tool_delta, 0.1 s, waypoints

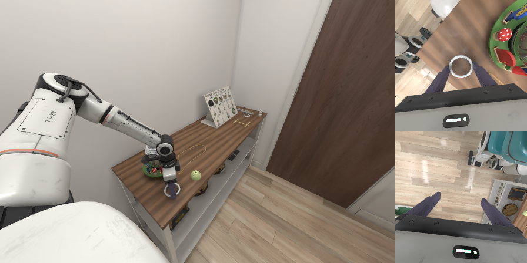R 378 211 -113, 0 100 0, -77 0 64, 128. L -120 558 385, 0 100 0, -27 0 96, 74. Base. Head 40 32. Camera 587, 0 53 85, 100 0 0

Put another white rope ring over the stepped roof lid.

R501500500 L505516415500500501490 B500500500 E495502
